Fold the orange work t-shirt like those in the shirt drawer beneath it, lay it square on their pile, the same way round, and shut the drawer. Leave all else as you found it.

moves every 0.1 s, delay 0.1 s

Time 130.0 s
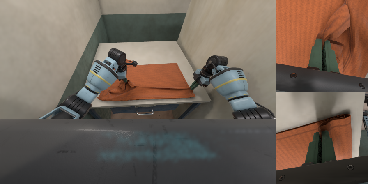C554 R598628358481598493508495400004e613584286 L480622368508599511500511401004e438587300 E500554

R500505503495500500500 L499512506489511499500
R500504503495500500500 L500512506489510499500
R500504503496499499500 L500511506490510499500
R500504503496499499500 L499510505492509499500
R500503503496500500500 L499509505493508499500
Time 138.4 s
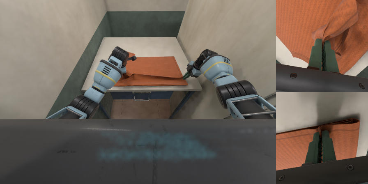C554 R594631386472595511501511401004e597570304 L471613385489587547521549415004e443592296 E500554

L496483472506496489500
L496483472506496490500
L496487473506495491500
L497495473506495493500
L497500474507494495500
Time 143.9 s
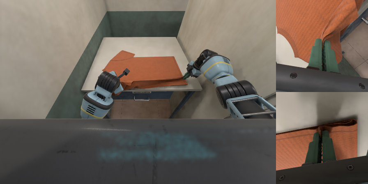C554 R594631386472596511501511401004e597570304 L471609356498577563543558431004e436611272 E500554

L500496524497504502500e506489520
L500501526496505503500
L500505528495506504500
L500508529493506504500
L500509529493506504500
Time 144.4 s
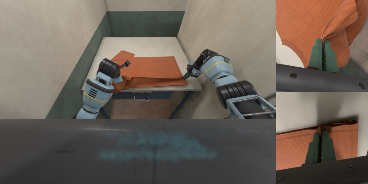C554 R594631386472596511501511401004e597570304 L471610370499582557533554422004e438603284 E500554

L500512527492507504500
L500516524491507503500
L500517522490506503500
L500516520491505503500
L500509512495503502500
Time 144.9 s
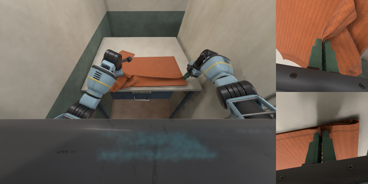C554 R594631386472596511501511401004e597570304 L471618384499591541521541411004e442591296 E500554

hold
L500500500
hold
L500500500
hold
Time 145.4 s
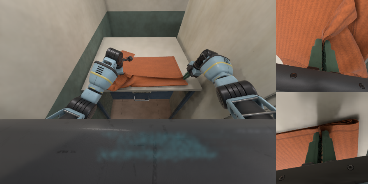C554 R594631386472595511501511401004e597570304 L470619386499592539519539410004e442590297 E500554

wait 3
R499500499 L499500498 B502501499
R498500498500499500500 L498500495 B504502497
R497501498 L497501493 B506503494
R496501497500499500500 L496501492499499500500 B507503493
R495500496500498500500 L495500490499498500500 B509504492
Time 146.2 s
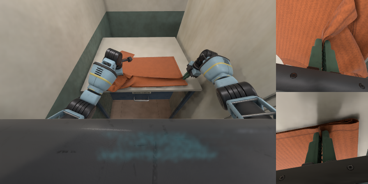C554 R593631385472596510502511401004e598572303 L470619383499592539519539410004e441593296 E500554

R495500496 L495500487500497500500 B511505491
R494501495500498500500 L494501486 B512505489
R493501495500497500500 L493501485500498500500 B513505488
R493499494 L493500483500497500500 B514506487
R493500493500498501500 L493500483499497500500 B514507487
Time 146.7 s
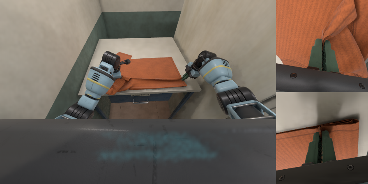C554 R590631382472596510506512401004e600576300 L467619376497592539523539411004e437598291 E500554

R493500494500497501500 L493500483499498500500 B514507487
R493500494500497500500 L494500483500498500500 B514506488
R494500494500497500500 L494501483500497500500 B514506488
R495501494 L495501484 B513505488
R494500494500498500500 L495500485499498500500 B512505489
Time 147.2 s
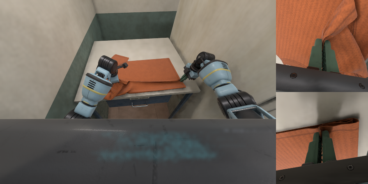C554 R586631379471595508511512401004e602580297 L463619366495592539528539412004e434603284 E500554

R494499494500498500500 L496500487500498500500 B511505490
R496500495500498500500 L497500488500498500500 B509505491
R497501496 L497500490 B508504493
R498500497500499500500 L498500493500499500500 B506502495
R499500498 L499500495 B504501496
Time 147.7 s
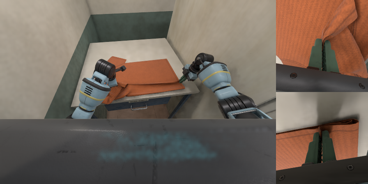C554 R584631376471595507514512402004e603582295 L461619360494592539530539413004e432606280 E500554

hold
hold
hold
L500500500
hold
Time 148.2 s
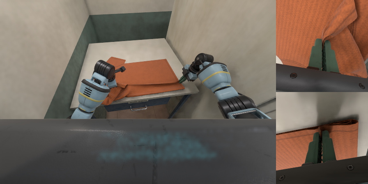C554 R583631376471595507514511402004e603582295 L461619359494592539531539413004e432606279 E500554

hold
hold
L501501502495504499500
L501503505489507498500
L501503507487509497500
L501504506487509497500
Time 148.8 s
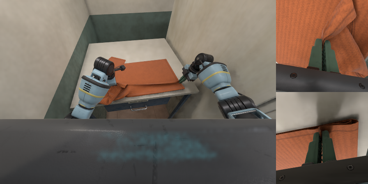C554 R583631376471595507514511402004e603582295 L461620361499596527524526407004e433602284 E500554

L502503505488509497500
L502503505488508497500
L501503506488508497500
L500503506487509497500
L500504506488509496500
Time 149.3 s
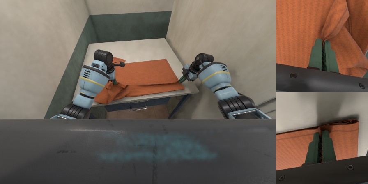C554 R583631376471595507514511402004e603582295 L462622364508600503509502400004e435593294 E500554

L501504505490508495500
L501505505490508495500
L500504505490509495500
L500504506490509495500
L500504506490508495500
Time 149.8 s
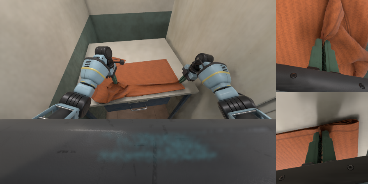C554 R583631376471595507514511402004e603582295 L462625367516597481492482402004e438582303 E500554

L500503505491507496500
L500503504493506496500
L500503503494505497500
L500502501496504498500
hold
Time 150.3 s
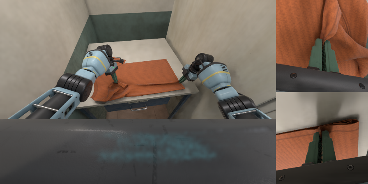C554 R583631376471595507514511402004e603582295 L462626369520592467480471407004e444564311 E500554

hold
hold
hold
hold
hold
L500499499
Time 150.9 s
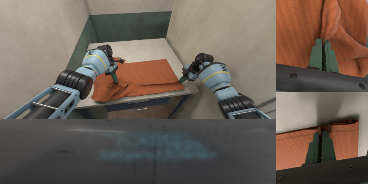C554 R583631376471595507514511402004e603582295 L462626369520592467480471407004e445564311 E500554

hold
hold
hold
hold
L501496499503498501500
L501492497505496502500
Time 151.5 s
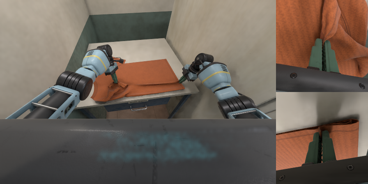C554 R583631376471595507514511402004e603582295 L463625369520593469481472406004e443569310 E500554

L500492494505495502500
L501489494507494502500
L502487493508493502500
L501486492508493502500
L500486493509493502500e485516488
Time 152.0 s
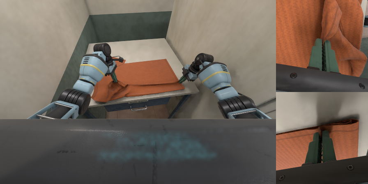C554 R583631376471595507514511402004e603582295 L463619365518597484493485401004e437584301 E500554

L500486493509493503500e482512490
L501486493509493502500e485510491
L502487492509493501500e485510491
L502486493509493501500e484507492
L502488493509493501500e483505492
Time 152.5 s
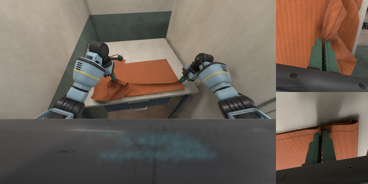C554 R583631376471595507514511402004e603582295 L464611361515599504507503400004e428590296 E500554

L502487493509493501500e483503493
L501487492510492501500e482502493
L501488493509493500500e483501494
L501492496506496500500e489499497
hold
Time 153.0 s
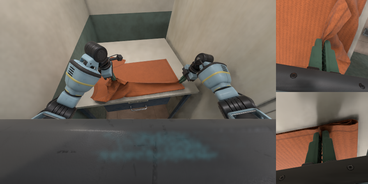C554 R583631376471595507514512402004e603582295 L465605358512597522519519404004e419591293 E500554

hold
hold
hold
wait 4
L500500501499500500500
L499504506496503500500e497492506
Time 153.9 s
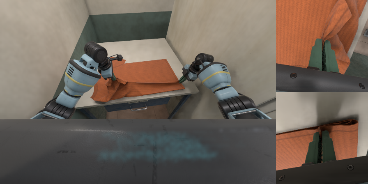C554 R583631376471595507514511402004e603582295 L465605358512597522519519404004e419591293 E500554

L497508512493506500500e494483511
L495509515492507499500e494479513
L495508515492507499500e497480513
L496510512492507499500e503485512
L498511510492507499500
